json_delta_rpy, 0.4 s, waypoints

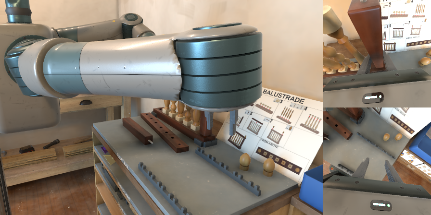R 543 -353 218, 23 11 -97, 43 -90 0, 60. L 714 -87 170, 77 -1 -64, 0 -100 1, 40. Base. Camera 33 -869 497, 48 82 -30, 87 -50 3

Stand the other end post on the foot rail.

{"right": {"position": {"x": 0.3, "y": 0.2, "z": 0.0}, "rotation": {"roll": -0.2, "pitch": -0.1, "yaw": -0.5}}, "left": {"position": {"x": 0.3, "y": 1.1, "z": -2.3}, "rotation": {"roll": 0.1, "pitch": 0.4, "yaw": 0.1}, "grip": 0.40}, "base": {"forward": -0.3, "left": 0.3, "turn_left": 0.0}}
